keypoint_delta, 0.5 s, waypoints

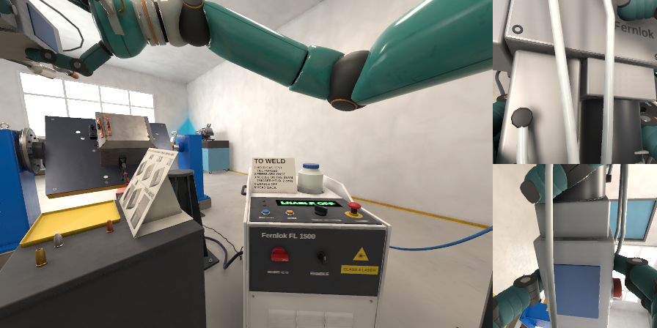R -310 -156 259, -94 22 -27, -20 -97 -10, 61, tips 0 -31 145, 12 38 149, -12 56 146. L -305 -133 173, 3 82 57, 86 -32 41, 71, tips 0 51 144, 12 -39 146, -12 -36 145. Base. Head -20 8. Camera 948, 0 14 99, 100 0 0

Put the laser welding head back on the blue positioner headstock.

R503439495495486503502515503t500513497i500483498m500500500 L504437493483505496508493507t500472497i500523496m500521497 B500500500
